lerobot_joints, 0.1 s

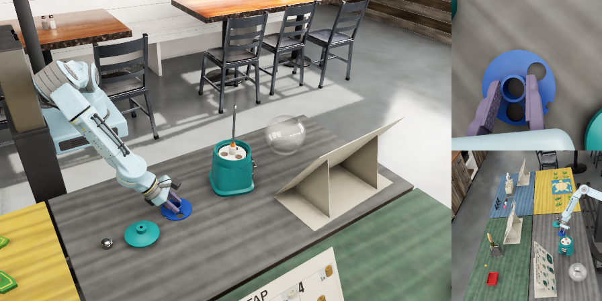R joints 114 63 35 96 -132 -11 -108, 150 -615 21, 53 -38 -75, -58 -81 0, 32. Torso joints 520. Base. Camera -203 -1424 879, 45 68 -58, 84 -53 3
{"j1.pos": 113.8, "j2.pos": 63.5, "j3.pos": 34.5, "j4.pos": 96.1, "j5.pos": -131.7, "j6.pos": -10.6, "j7.pos": -107.7, "grip.pos": 45, "t1.pos": 520.2, "forward.pos": 0.0, "left.pos": 0.0, "turn_left.pos": 0.0}

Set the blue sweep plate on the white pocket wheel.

{"j1.pos": 113.7, "j2.pos": 63.0, "j3.pos": 34.6, "j4.pos": 96.4, "j5.pos": -131.5, "j6.pos": -10.4, "j7.pos": -107.5, "grip.pos": 0, "t1.pos": 520.4, "forward.pos": -0.2, "left.pos": 0.0, "turn_left.pos": 0.0}
